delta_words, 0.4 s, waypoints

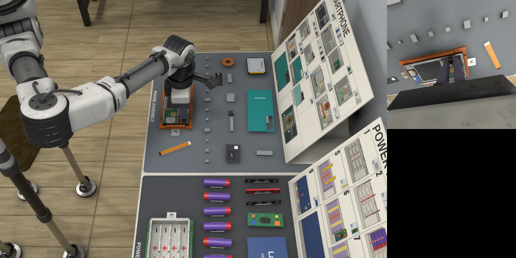R -63 902 766, 0 100 0, -2 0 -100, 11. Base. Camera 936, -3 79 61, 100 4 0

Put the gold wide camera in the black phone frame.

R left 1 down 4 away 1 cw 1 close 3 B500500500
